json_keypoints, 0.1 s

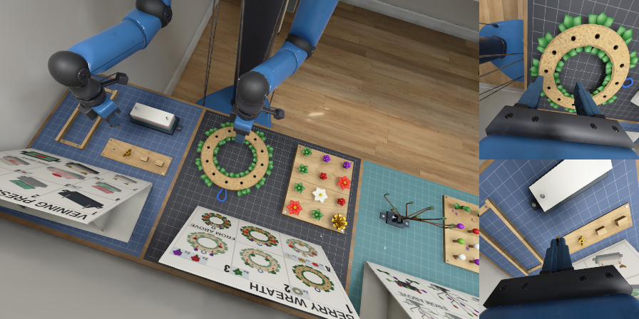R 559 -165 104, 1 0 -100, 12 99 0, 3. L 368 193 98, 0 0 -100, 98 22 0, 60. Base. Camera 693 300 758, -33 -9 -94, -50 86 9
{"right": {"points": [557.3, -165.0, 224.2, 557.5, -176.2, 104.2, 560.3, -153.5, 104.3]}, "left": {"points": [368.3, 193.6, 218.2, 407.3, 201.9, 98.2, 329.5, 184.4, 98.2]}, "base": [0.0, 0.0, 0.000]}

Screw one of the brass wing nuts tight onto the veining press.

{"right": {"points": [503.7, -168.9, 223.0, 503.0, -178.8, 102.9, 505.5, -158.7, 103.0]}, "left": {"points": [367.4, 193.1, 217.9, 406.5, 201.6, 97.9, 328.7, 184.1, 97.9]}}
